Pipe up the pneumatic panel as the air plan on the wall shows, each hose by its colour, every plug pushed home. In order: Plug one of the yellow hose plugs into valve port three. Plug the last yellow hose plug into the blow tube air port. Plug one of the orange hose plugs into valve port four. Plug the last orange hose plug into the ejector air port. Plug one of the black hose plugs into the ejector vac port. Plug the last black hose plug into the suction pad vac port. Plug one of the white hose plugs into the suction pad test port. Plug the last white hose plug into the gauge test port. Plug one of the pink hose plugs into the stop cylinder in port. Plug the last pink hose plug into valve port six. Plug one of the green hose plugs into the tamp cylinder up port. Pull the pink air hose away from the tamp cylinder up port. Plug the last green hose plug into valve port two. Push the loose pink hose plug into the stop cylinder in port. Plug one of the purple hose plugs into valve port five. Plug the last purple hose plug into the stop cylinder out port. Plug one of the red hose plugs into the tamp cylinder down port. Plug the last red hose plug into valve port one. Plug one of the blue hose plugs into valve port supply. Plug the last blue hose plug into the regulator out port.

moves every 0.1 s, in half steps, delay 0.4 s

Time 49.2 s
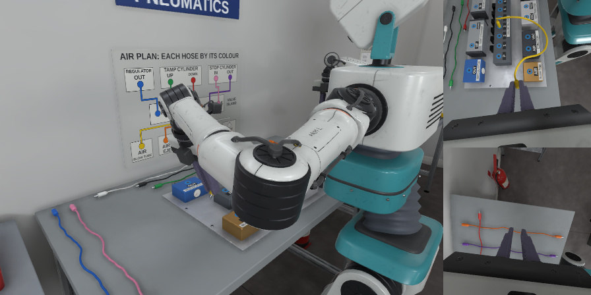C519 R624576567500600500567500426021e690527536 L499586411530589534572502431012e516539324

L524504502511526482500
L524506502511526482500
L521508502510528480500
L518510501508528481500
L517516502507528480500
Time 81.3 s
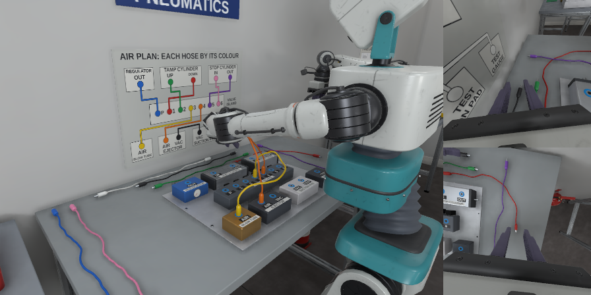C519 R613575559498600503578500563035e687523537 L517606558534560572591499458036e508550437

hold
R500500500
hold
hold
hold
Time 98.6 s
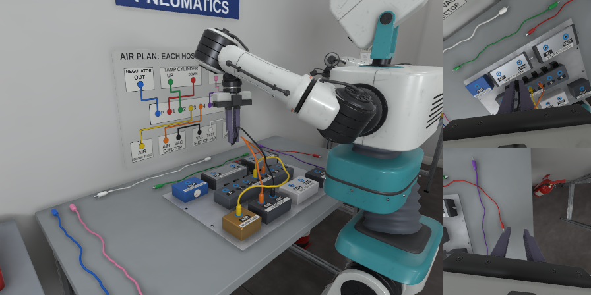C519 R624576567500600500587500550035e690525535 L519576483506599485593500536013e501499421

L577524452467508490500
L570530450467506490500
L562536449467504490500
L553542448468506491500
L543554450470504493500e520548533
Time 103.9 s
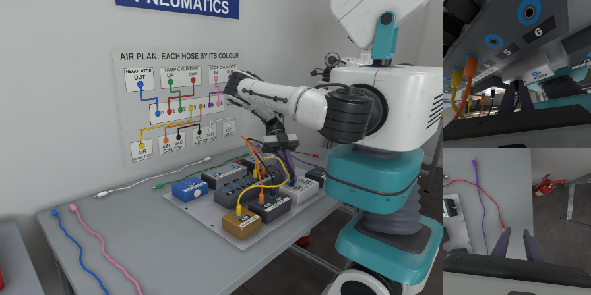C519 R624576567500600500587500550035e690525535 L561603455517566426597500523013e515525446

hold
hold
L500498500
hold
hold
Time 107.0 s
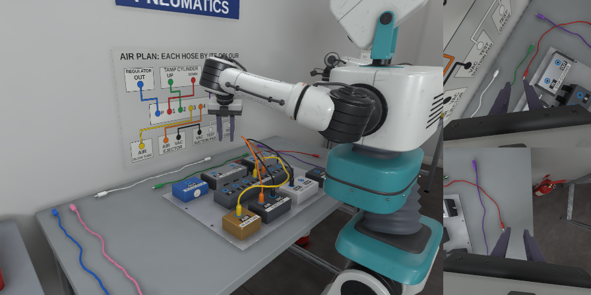C519 R624576567500600500587500550035e690525535 L504589526506594535599500483036e498520427

L472518526538504491500
L477520520537502492500
L481520514536502491500
L486520511536502491500
L488526507532500493500
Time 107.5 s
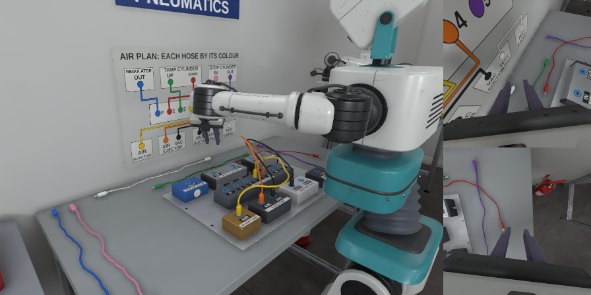C519 R624576567500600500587500550035e690525535 L492596537515576563597500477036e493536420

L491530504522500496500
L494528502510500497500
L501518502
L503510500
hold
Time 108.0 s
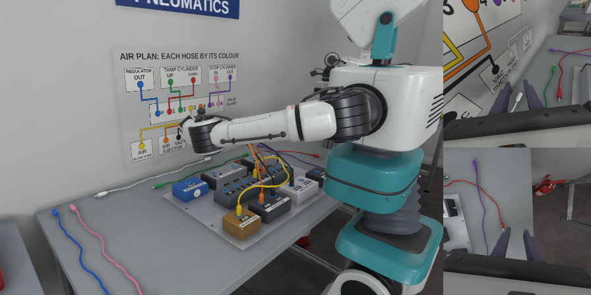C519 R624576567500600500587500550035e690525535 L488602540521552583597500476036e494555413

hold
hold
hold
L502516499501500502500
L503532500501502502500
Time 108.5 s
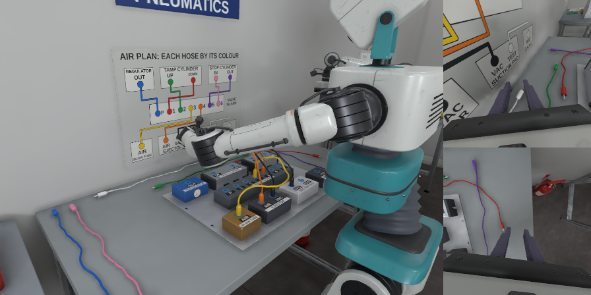C519 R624576567500600500587500550035e690525535 L487606541521549584597500476036e496558413

L503534500
L500528500
L500520500
L500514500
hold
hold
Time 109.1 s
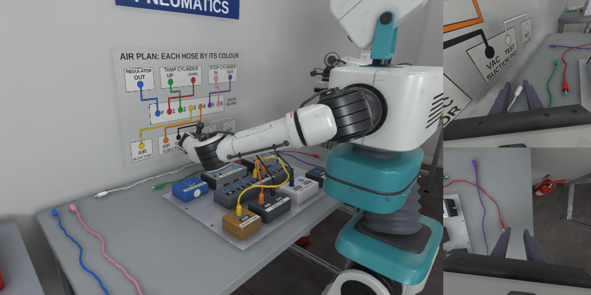C519 R624576567500600500587500550035e690525535 L488612541522549585597500475036e497561414

L500500500500500500464
hold
hold
hold
hold
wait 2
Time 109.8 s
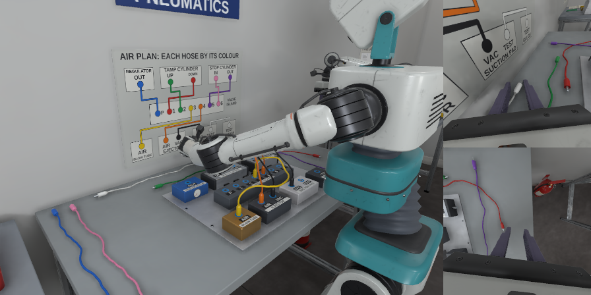C519 R624576567500600500587500550035e690525535 L488614541522549585597500475036e499563415

hold
L504474502498500501500
L512448509494502502500
L529432518484506505500
L548428524473510508500
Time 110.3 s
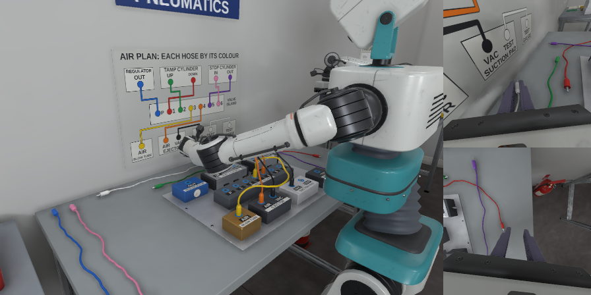C519 R624576567500600500587500550035e690525535 L488614541522549585597500475013e499563415

L562428523470508510500
L570434517468504511500
L577440510470500510500
L580444503472498509500
L584448495473494508500
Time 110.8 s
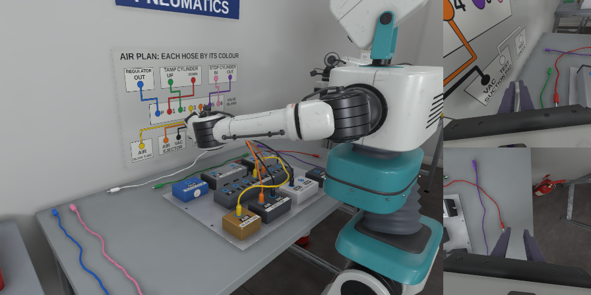C519 R624576567500600500587500550035e690525535 L498597545523563574595501469013e495544422

L586452488473490508500
L587456480475488506500e542418533
L588458471478486507500e545420526
L588460464476484505500e548436527
L587464460475482504500e552444526
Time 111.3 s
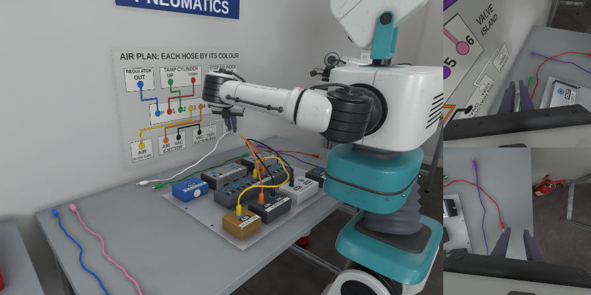C519 R624576567500600500587500550035e690525535 L520581545514582555596502473013e503520434

L587468452477482502500
L585472444477482502500
L581478434477480502500
L575484426474480502500
L570490417473482500500
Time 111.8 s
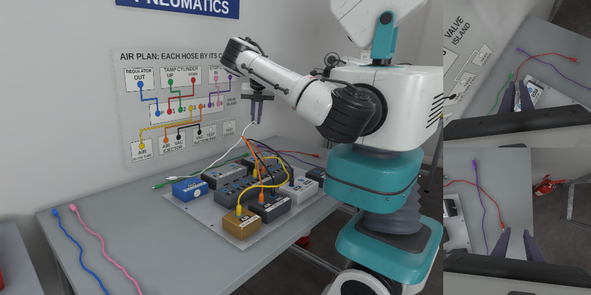C519 R624576567500600500587500550035e690525535 L544571535502593537599503488013e516501440

L566498411473482500500
L555508404472484499500
L546518401468486497500
L534528402465492496500e505502504
L525538404464496495500
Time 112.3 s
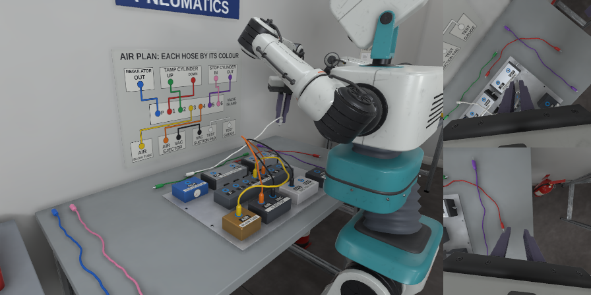C519 R624576567500600500587500550035e690525535 L565567513495599514600504506013e527491442

L515546409462498496500
L504552415462502496500
L497558422464506495500
L493562428464506495500
L490566437468506497500
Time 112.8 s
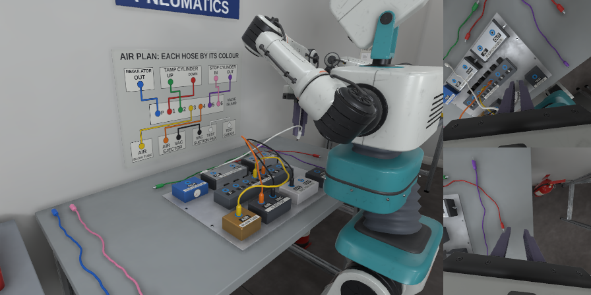C519 R624576567500600500587500550035e690525535 L573576486497598481599505512013e527493444

L490568450474508499500
L494556472484506499500
L498538491
L499522498500500500500
L500510500
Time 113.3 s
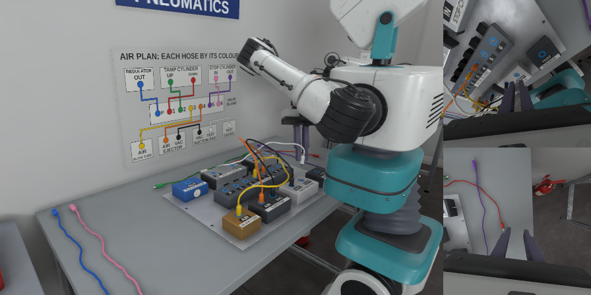C519 R624576567500600500587500550035e690525535 L571593468498587451600505504013e525507449

hold
L500500500
hold
hold
hold
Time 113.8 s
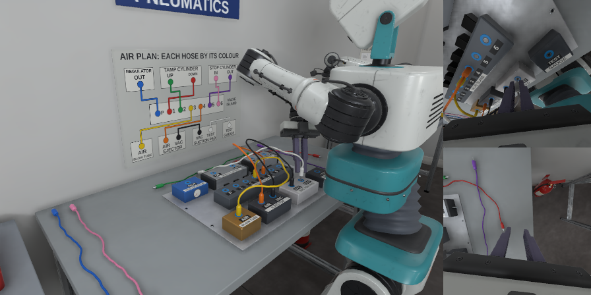C519 R624576567500600500587500550035e690525535 L571599467498586449600504503013e525511451

hold
hold
hold
hold
hold
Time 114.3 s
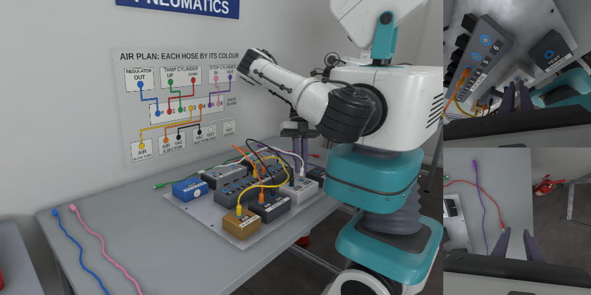C519 R624576567500600500587500550035e690525535 L571599466498586449600504503013e525511451

hold
hold
hold
hold
hold
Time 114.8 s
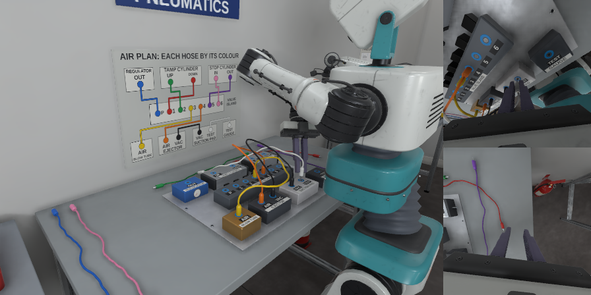C519 R624576567500600500587500550035e690525535 L571599466498586449600504503013e525511451

hold
hold
hold
hold
hold
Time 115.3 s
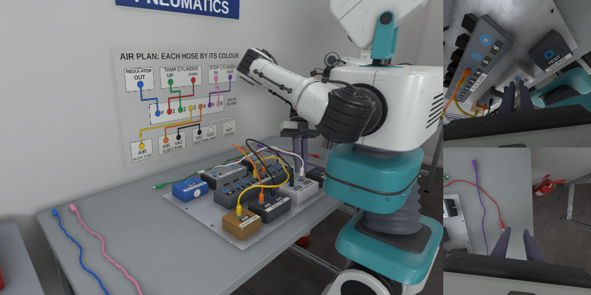C519 R624576567500600500587500550035e690525535 L571599466498586449600504503013e525511451

hold
hold
hold
hold
hold
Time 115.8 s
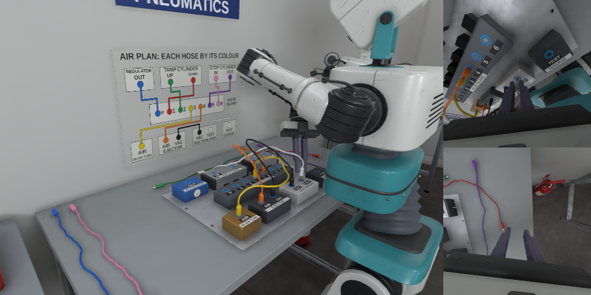C519 R624576567500600500587500550035e690525535 L571599466498586449600504503013e525511451

hold
hold
hold
hold
hold
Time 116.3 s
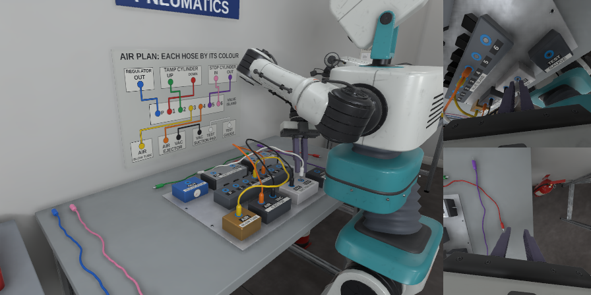C519 R624576567500600500587500550035e690525535 L571599466498586449600504503013e525511451

hold
hold
hold
hold
hold
